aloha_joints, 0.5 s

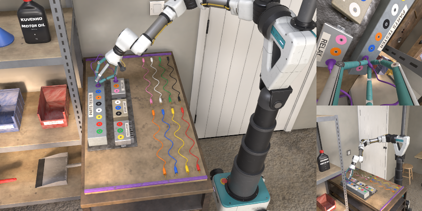R joints 79 51 -105 88 51 -44 58, 761 -351 108, 56 -2 -83, 83 0 56, 9, tips 0 -11 198, 9 6 199, -9 6 199. Torso joints 539. Base. Camera 682 1005 1229, -12 -71 -70, -99 15 2
[1.375, 0.893, -1.836, 1.531, 0.891, -0.767, 1.019, 0.05, 0.000, -0.011, 0.198, 0.009, 0.006, 0.199, -0.009, 0.006, 0.199, 0.539, 0.000, 0.000, 0.000]

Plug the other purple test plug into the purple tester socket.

[1.363, 0.889, -1.834, 1.523, 0.880, -0.758, 1.025, 0.04, 0.000, -0.004, 0.195, -0.013, 0.000, 0.190, 0.012, -0.001, 0.190, 0.539, 0.000, 0.000, 0.000]
